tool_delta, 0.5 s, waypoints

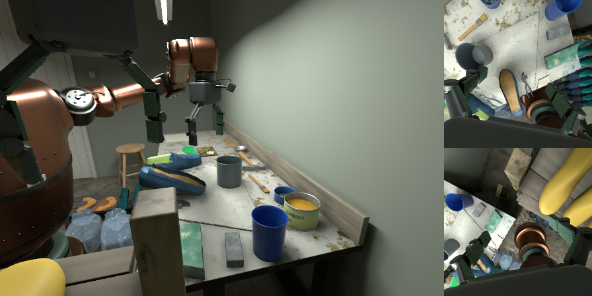R -142 85 239, 0 100 0, -52 0 -85, 138. L -50 180 657, 0 100 0, -52 0 -85, 138. Camera 1093, -1 30 95, 100 2 0

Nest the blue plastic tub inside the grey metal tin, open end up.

R500500500 L556522510500500500459
